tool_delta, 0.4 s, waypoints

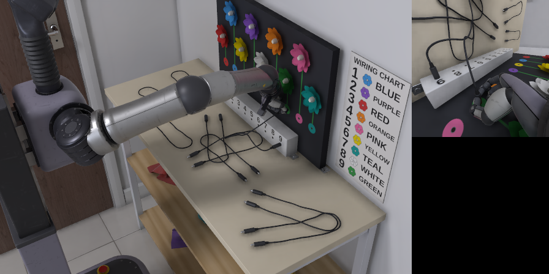R 188 893 1250, 66 75 4, -47 38 80, 2, tips 15 28 90, 16 48 92, 5 37 53, -9 37 46. Base. Camera 1013, -3 62 79, 100 6 0

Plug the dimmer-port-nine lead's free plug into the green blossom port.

R489498505500499501498t502519488i504482487m500500500r500499501 B500500500
